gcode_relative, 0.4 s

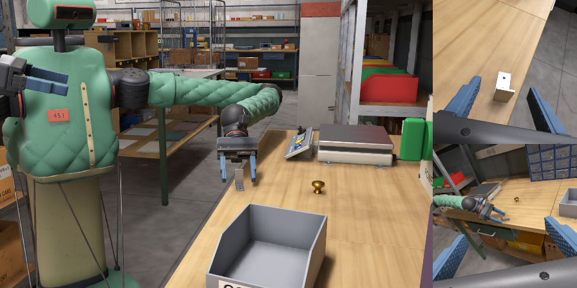R 709 -123 301, 18 94 -28, 97 -21 -8, 110. L 720 302 24, 70 -39 -60, -49 -87 0, 67. Camera 1616 -287 401, -84 49 -26, 50 86 -1

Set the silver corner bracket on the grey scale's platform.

T2 G91 G1 X0.1 Y-0.1 Z0.0 A-0.1 B0.1 C-0.1 S10.3
